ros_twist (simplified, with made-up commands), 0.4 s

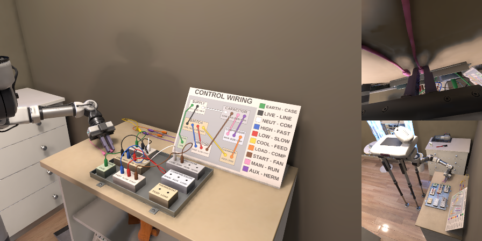R 635 24 15, -22 -74 -64, 96 -28 0, 11. Base. Camera -19 -752 560, 78 49 -39, 53 -85 1

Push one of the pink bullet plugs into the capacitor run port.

twist: {linear: {x: -0.002, y: 0.004, z: 0.081}, angular: {x: 0.18, y: -0.07, z: -0.20}}
gripper: {position: 0.000}
cmd_vel: {linear: {x: 0.000, y: 0.000}, angular: {z: 0.000}}
